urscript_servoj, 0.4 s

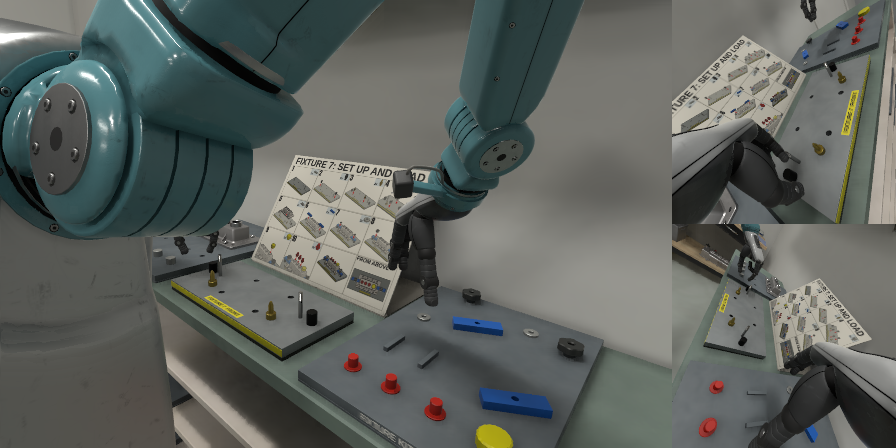R joints -5 143 -15 129 17 14 91, 400 -301 155, 0 0 -100, 73 68 0, 96, tips 15 -12 123, 21 106 124, 4 106 125. L joints 66 61 -63 126 67 -62 17, 445 181 90, 0 -1 -100, -71 71 -1, 20, tips 15 -22 125, 15 -72 126, 6 -43 73. Torso joints 293. Base. Camera -76 -456 355, 84 49 -25, 51 -86 4
servoj([-0.0846, 2.4882, -0.2594, 2.2532, 0.3017, 0.2436, 1.5917]) # right
rq_move(0) # right
set_thumb([0.015, -0.012, 0.123]) # right
set_index([0.021, 0.106, 0.124]) # right
set_middle([0.004, 0.106, 0.125]) # right
servoj([1.1528, 1.0687, -1.0941, 2.1955, 1.1674, -1.0735, 0.3014]) # left
rq_move(201) # left
set_thumb([0.015, -0.022, 0.125]) # left
set_index([0.015, -0.072, 0.126]) # left
set_middle([0.006, -0.043, 0.073]) # left
set_torso([0.293])
set_base([0.000, 0.000, 0.0000])

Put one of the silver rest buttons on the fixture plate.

servoj([-0.0825, 2.4904, -0.2600, 2.2537, 0.3022, 0.2448, 1.5927]) # right
servoj([1.1020, 1.2793, -1.0913, 2.1199, 1.1993, -0.9400, 0.3000]) # left
set_middle([0.006, -0.043, 0.074]) # left
